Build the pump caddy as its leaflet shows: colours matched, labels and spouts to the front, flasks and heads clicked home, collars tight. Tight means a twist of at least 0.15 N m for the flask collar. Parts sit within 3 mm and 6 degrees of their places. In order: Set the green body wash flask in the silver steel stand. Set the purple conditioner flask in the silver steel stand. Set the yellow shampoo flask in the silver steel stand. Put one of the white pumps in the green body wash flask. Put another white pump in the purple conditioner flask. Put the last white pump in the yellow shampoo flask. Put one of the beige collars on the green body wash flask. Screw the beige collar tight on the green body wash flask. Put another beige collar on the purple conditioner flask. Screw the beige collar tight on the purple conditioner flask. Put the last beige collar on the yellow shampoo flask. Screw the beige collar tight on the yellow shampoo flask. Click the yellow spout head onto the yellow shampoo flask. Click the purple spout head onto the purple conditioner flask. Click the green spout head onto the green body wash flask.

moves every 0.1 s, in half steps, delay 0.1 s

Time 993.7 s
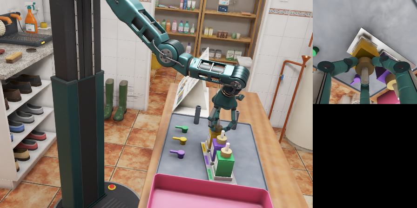C526 R567641503492600495497495400034t500475652i521512652m478513653e513573517

R501500498501596498500t500519490i477487485m525485484
R500500500501596498500i478487487
R500500500500598500500t500518491
R500498500500598500500
R500498500500596500500t500515493i481489490m522487488
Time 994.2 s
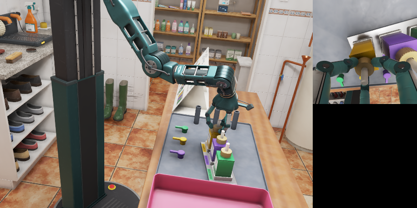C526 R567641503492600503422495438032t500476651i520512651m478512652e501586520

R500498500500598500500t500517492i479488488m523486486
R500500500500598500500t500518492i478487488m525485485
R499500502498592499500
R501500503498560499500
R501500503500526500500
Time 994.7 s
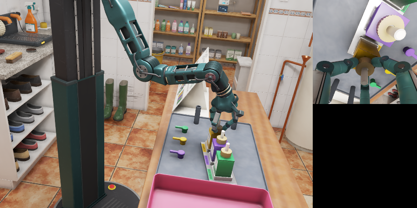C526 R567641503498600508401496514032t500477651i520512651m478513652e493593527

hold
hold
R499500502499504502500t500513495i482490491m520488490
Rt500504498i494496497m507496497
R501500503501504503500t500499500i501500500m499500500
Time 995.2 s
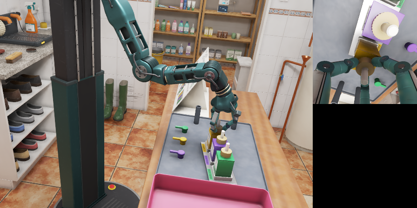C526 R567641503498600508402497520032t500477651i521512651m478513652e492594528

hold
R500502500t500499500i501500500m498501500
Rt500498500i501500500m498501500
Ri500500499m499500500
R499490502500496500500t500497500i502501500m498501500
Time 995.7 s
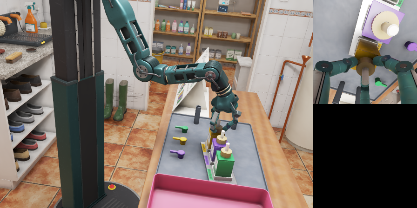C526 R568641503497600509402496521038t500474651i524514652m475514652e492593528

R499478502498488499500t500498500i502501500
R498454499497486496500
R496434500497486492500t500499500m499501500
R487416503489490477500t500498500i501501500m499501500
R475408510480496456500t500497501
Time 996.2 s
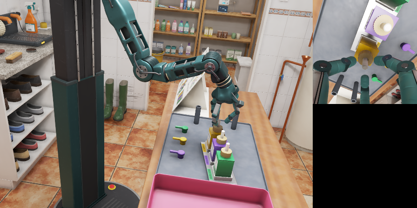C526 R567630503501600506401501512042t500472651i525515652m474515652e492593528

R461418516473498439500i502501501
R452436520468498430500t500498501
R444460523467498432500
R438480525470498440500
R429510525484496474500
